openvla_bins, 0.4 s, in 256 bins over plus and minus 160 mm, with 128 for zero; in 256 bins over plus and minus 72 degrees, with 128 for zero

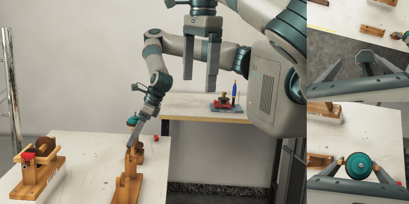R -83 142 1335, -44 85 29, 9 -27 96, 109. L 116 -55 864, -3 96 28, -30 -27 91, 128. Base. Camera 1461, 3 -96 -28

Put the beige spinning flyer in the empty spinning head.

130 62 109 127 129 128 200 128 128 128 128 128 128 255 128 128 128
